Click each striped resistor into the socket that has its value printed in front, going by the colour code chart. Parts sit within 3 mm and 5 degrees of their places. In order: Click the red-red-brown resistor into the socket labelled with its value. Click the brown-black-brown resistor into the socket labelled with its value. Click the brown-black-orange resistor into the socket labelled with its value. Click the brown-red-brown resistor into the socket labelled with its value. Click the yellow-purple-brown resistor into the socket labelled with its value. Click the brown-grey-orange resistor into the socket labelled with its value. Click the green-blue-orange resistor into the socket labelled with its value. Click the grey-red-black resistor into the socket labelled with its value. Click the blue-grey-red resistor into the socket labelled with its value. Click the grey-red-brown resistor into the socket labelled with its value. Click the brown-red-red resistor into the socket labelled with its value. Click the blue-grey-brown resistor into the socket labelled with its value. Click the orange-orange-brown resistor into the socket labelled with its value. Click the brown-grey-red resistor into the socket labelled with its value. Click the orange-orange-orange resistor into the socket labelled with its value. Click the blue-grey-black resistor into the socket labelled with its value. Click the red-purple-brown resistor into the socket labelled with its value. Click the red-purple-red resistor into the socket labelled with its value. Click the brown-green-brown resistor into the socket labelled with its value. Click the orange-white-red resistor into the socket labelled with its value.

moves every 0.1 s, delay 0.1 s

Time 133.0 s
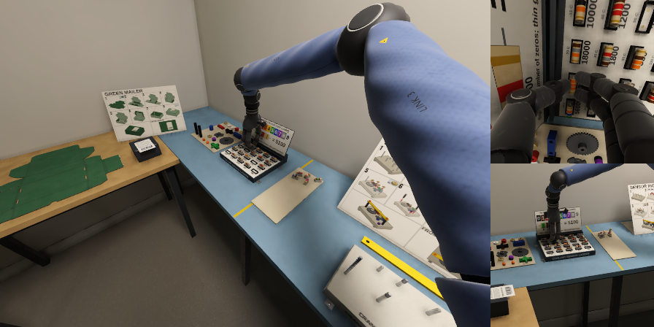C538 R512619449505600503427506432003t500488675i515513677m485513676e564502357

R500503500e501507503
R500499500e500504502
R500495500500500500500e498501501
hold
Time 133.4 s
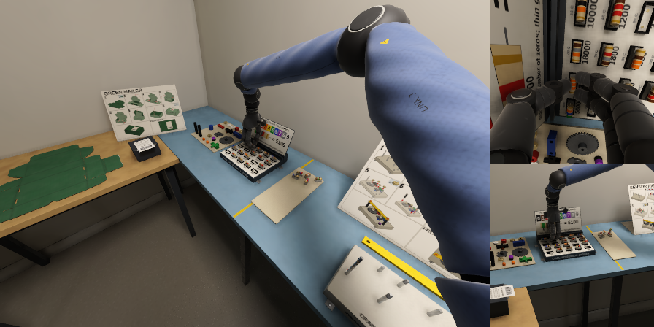C538 R512618449505600502427505432003t500488675i515513677m485513677e565502356

R499496499
hold
hold
R499497500t500516492i500487495m500488495
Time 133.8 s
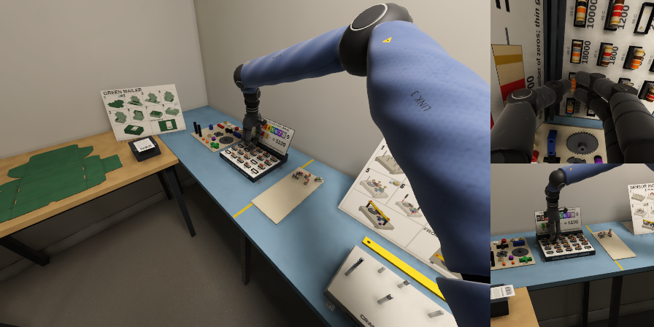C538 R512618448505600502427505432003t500488676i515513677m485513677e565501355

Rt500506498i500496499m500496499
R499493500t500499500i500501500m500501500
R500488499t500498500i500502500m500502500
R504484492t500496499i500503499m500503499
R509484483t500494500m500504500
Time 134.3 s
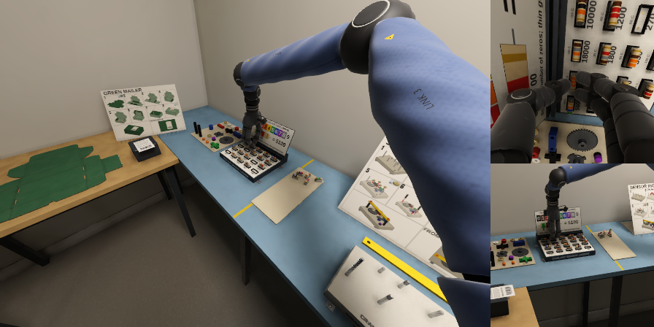C538 R512615448505600502427505432006t500486676i515515678m485514677e565500354

R516488471i500503500
R522495460t500497501i500502501m500502501
R528498453t500498501m500502501
R531499451500499499500e550486482
